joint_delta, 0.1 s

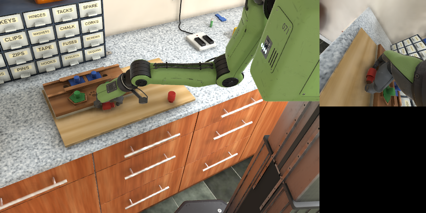R joints -3 15 96 -53 -11, 484 -301 943, 7 -37 -93, 99 17 0, 38, tips 15 10 124, 15 83 125, 7 43 75, -10 40 66. Torso joints 927. Base. Camera 419 464 1722, -12 -69 -71, -99 9 8

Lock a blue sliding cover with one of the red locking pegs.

R500500497503499500t500500500i500500500m500500499r500500499 B500500500
